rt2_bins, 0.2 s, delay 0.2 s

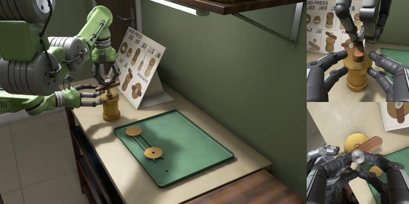R 475 26 175, 1 0 -100, 74 -67 0, 19, tips 18 -17 147, 18 18 147, -18 7 143, -18 -7 143. L 438 50 131, 96 -19 -19, -19 -98 0, 39, tips 18 28 147, 18 -27 146, -18 -28 146, -18 27 146. Base. Camera -255 -856 683, 66 58 -47, 65 -76 -3

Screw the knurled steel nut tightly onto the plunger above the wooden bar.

0 127 130 128 129 127 91 247 128 129 128 128 126 128 128 127 128 128 130 127 128 128 128 128 128 128 223 128 122 128 128 134 128 128 134 128 128 122 128 128 128 128
